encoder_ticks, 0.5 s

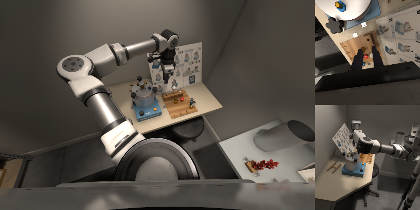R joints -46 104 88 103 76 89 22, 730 -58 191, 0 0 -100, 98 18 0, 24. Torso joints 647. Base. Head -1 55. Camera 242 -1 624, 57 -1 -82, -2 -100 0
1523,3233,3046,3226,2912,3060,2303,24,647,0,0,2048,2037,2673

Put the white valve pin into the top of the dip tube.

1717,3176,3133,3107,2972,3008,2236,24,647,0,0,2048,2036,2673
